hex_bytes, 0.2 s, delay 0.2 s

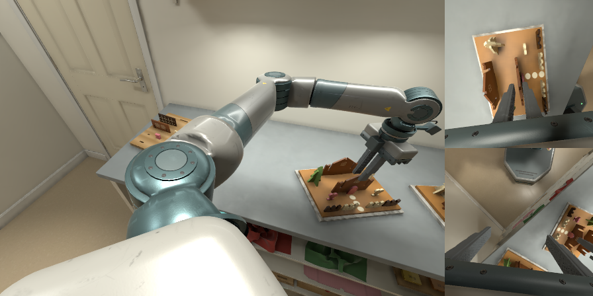R 517 302 87, 0 100 0, -36 0 93, 128. L 461 483 385, 0 100 0, 10 0 -99, 18. Base. Head 69 43. Camera 602, 0 68 73, 100 0 0

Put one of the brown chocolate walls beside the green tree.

80080080080080080000061A6AA7E380280A6C6DB2800800800800800
